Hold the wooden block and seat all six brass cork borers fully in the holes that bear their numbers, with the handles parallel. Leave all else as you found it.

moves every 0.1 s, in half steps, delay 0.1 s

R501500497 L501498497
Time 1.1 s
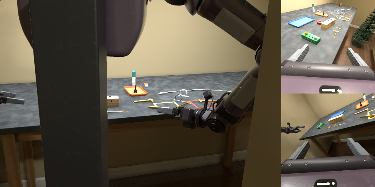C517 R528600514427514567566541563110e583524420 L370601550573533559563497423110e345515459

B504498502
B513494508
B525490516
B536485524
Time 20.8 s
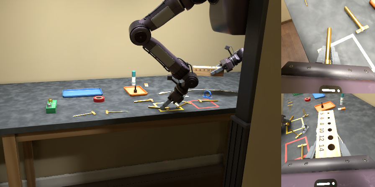C517 R606599677415553505507501600050e719520638 L529631607436575516525500597013e500530576

L493478498
L486452503503500497500
L477430520510498486500
L475418538518498473500
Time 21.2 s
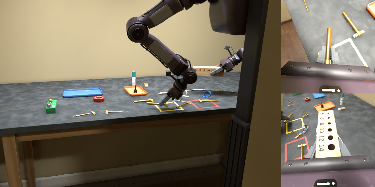C517 R606599677415553505507501600050e719520638 L527624608438577518524497597013e497527574

L490418554525502462500
L511424564529504455500e459392471
L526426573527506453500e475418449
L538426576523508455500
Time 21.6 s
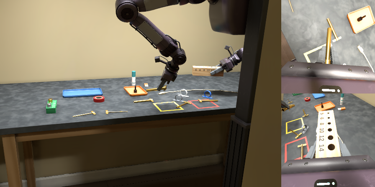C517 R606599678415553505507501600050e719520638 L526606621464587534521472594013e486505569

L547428579518510458500
L553434577512512460500
L559438577506512462500
L562442574501512466500
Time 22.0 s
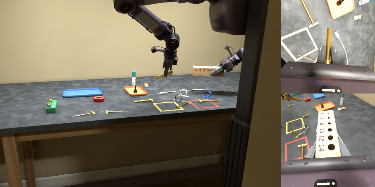C517 R606599677415553505507501600050e719520638 L537591639495589546516455588013e484495562

L568446572495512466500
L571448569491512467500
L577450567487512468500e509508585
L582454563485512467500e516504592
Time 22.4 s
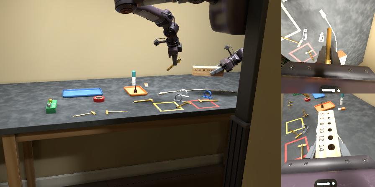C517 R606599677415553505507501600050e719520638 L552579655522588541512455589013e484497574

L585458560480510466500
L590462556476508466500
L595466551472508465500
L599470545467508465500
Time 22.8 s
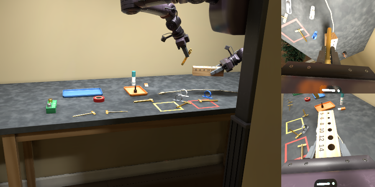C517 R606599677415553505507501600050e719520638 L572571669548585524509468594013e489499594

L604474539465504463500
L607480530463502466500
L604492520470500472500e568522570
L597502512479500480500
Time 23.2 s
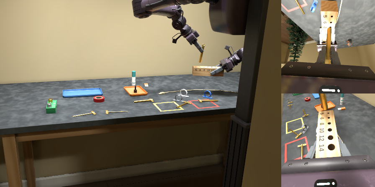C517 R606599678415553505507501600050e719520638 L595566678569572500507493600013e502504614

L577508504490498489500
L558510496496498495500
L540512493
L530514494
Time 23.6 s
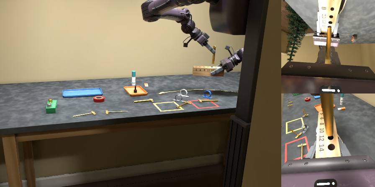C517 R606599677415553505507501600050e719520638 L611568679574567495506501600013e513508623

L516508497
hold
hold
hold
hold
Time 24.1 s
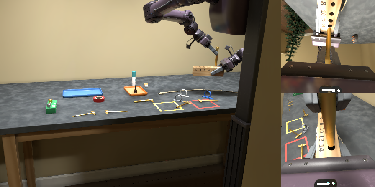C517 R606599677415553505507501600050e719520638 L614570679574567495506501600013e516510624

hold
L498498494
hold
hold
L499506496
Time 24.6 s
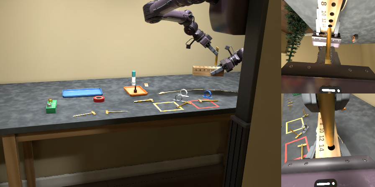C517 R606599677415553505507501600050e719520638 L614570679574567495506500600013e515510624

L501514497
L501512497
L499508498
hold
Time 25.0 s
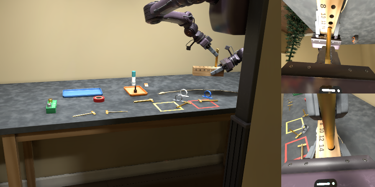C517 R606599677415553505507501600050e719520638 L615572679574567495506501600013e516511624

L499502496
hold
hold
L499500496
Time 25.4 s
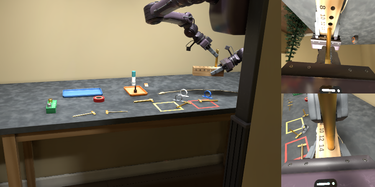C517 R606599677415553505507501600050e719520638 L615573679574567495506500600013e516512624

L498500494
L498502494500502500500
L497502497
hold
hold
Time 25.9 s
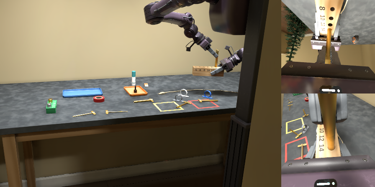C517 R606599677415553505507501600050e719520638 L614574679574567495507500600013e517512624

hold
L499510496
L498522494
L499526496
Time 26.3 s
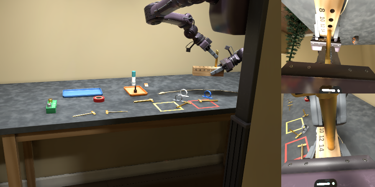C517 R606599677415553505507501600050e719520638 L615576679574567495507500600013e517512624

L499524496
L499520496
L497518497
L497514497
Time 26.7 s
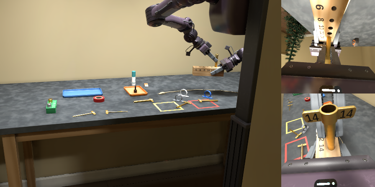C517 R606599677415553505507501600050e719520638 L615581679574567495507500600013e518514624

L497508497501500502515
L499504496
L499500496
hold
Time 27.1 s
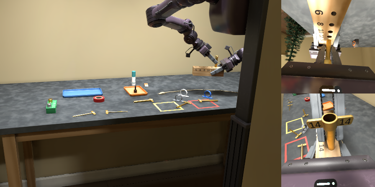C517 R606599678415553505507501600050e719520638 L615583679574567495507500600024e519515624

hold
hold
L476490497
L451482499
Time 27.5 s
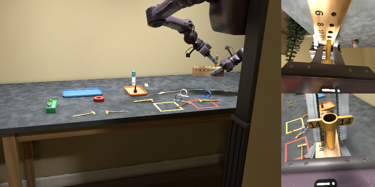C517 R606599677415553505507501600050e719520638 L614583679574567495507500600028e519515624

L427478497500498506500
L412482489499496515500
L400492478497494528500e460458486
L393504470495492542500e465450489
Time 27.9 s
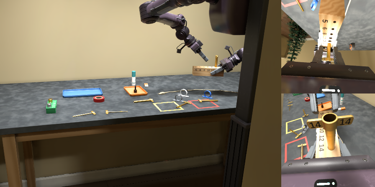C517 R606599677415553505507501600050e719520638 L597579678568573496504501600028e511510620

L393512462494492546500
L393518456492492547500
L394522453494492546500
L393526451495492544500
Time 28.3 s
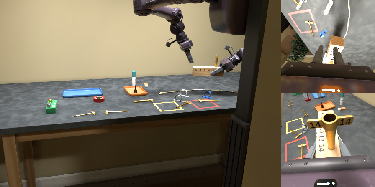C517 R606599677415553505507501600050e719520638 L573582670540592496496506600028e503501616

L396528448493492542500
L399530449493492542500e490476495
L401534449495492542500e495466504
L403536448495492542500e498464507
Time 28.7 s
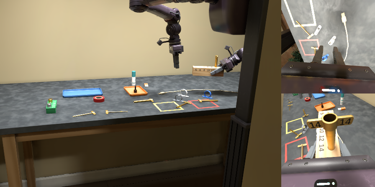C517 R606599677415553505507501600050e719520638 L550589659509599493488508599028e498497612

L404538445495492542500e508466516
L406540447495492544500e513486519
L409544448494492546500e520514523
L413550447493490549500e532530532
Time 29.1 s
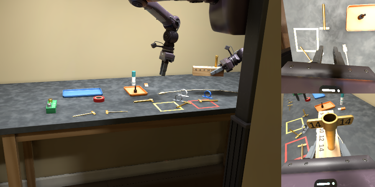C517 R606599677415553505507501600050e719520638 L529598648477597489479506598028e499491614

L418558449494490551500e547548541
L428564454494490551500e565558550
L446568465495492542500e569562544
L467566477497496528500
